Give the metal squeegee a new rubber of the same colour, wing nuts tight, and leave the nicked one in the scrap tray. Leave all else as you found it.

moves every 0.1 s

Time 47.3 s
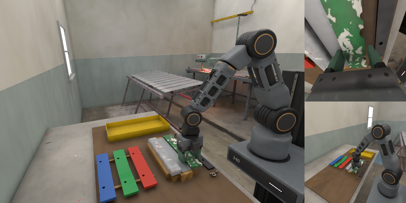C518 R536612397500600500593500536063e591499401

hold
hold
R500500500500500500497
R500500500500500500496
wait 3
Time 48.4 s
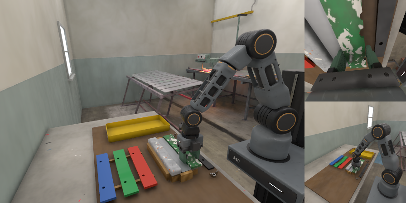C518 R536613397500600500593500536053e591499401

R500500500500500500497
hold
hold
R500499500
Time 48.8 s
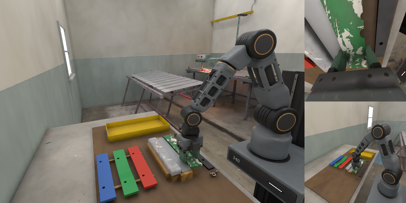C518 R536613397500600500593500536051e591499401

R500498500499500499500
R500496501497500498500
R500495501496500498500
R501493501494500498500
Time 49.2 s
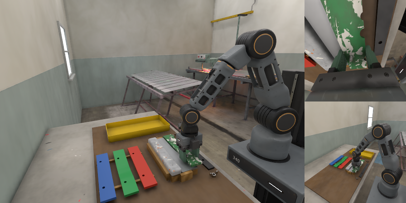C518 R536611397502600496593500536051e592498402

R501491500493500498500
R500491501493500497500
R499491501493500497500
R499492501494500498500
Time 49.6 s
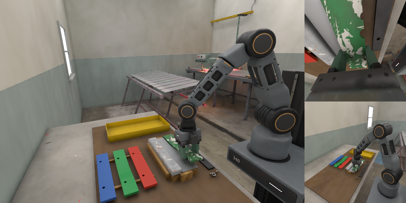C518 R536608397505599487593500536051e593498404

R500492502496500498500
R500493501497500499500
R499496501
R500498501
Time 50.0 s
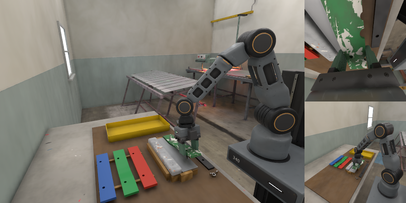C518 R536605398507598480593500536050e594498405

hold
hold
hold
R495501498
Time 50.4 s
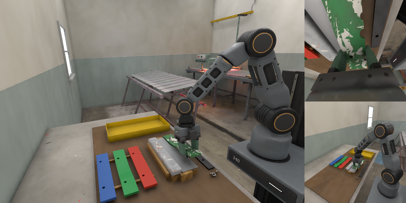C518 R536604398507598480593500536050e594497405

R491502497500500500514
R493502497
R496500498
hold
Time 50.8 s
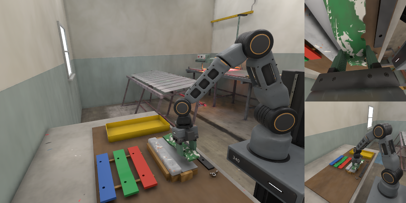C518 R534605397507598481594500535055e592498405

R500500500
hold
R500500501
R498499506502501500500
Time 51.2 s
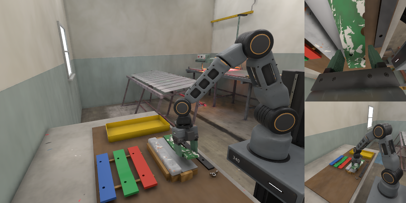C518 R533605397507598480593500536064e592498405

R496499512504502501500
R493500522506503502500
R491500530508504503500
R489501536508503503500
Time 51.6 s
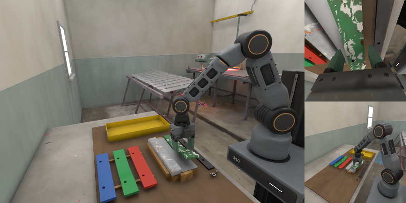C518 R531605404505599487595500532064e591499406

R488502538507502502500
R489504537506501502500
R490505533505500502500
R492508524504500501500
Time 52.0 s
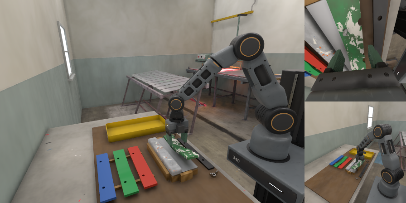C518 R526606422501600497595500530064e588501411

R495510515503500501500
R498511508
R499510502
R500509500
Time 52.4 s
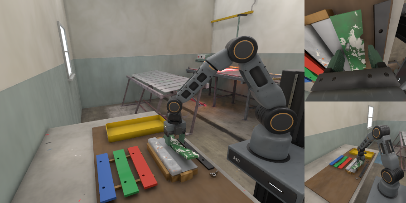C518 R525610426500600500595500530064e585503413

R500506500
hold
hold
R500500499
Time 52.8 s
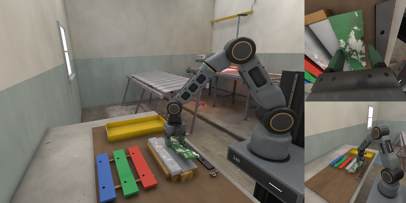C518 R525612426500600500595500530064e584503413

hold
R500500500500500500497
R500500500500500500496
hold
hold
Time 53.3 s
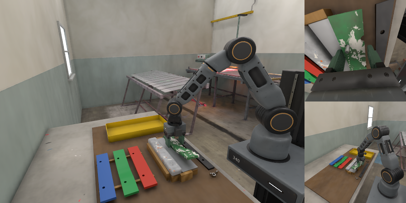C518 R525612426500600500595500530060e584503413

hold
R500500500500500500497
hold
R500500500500500500497
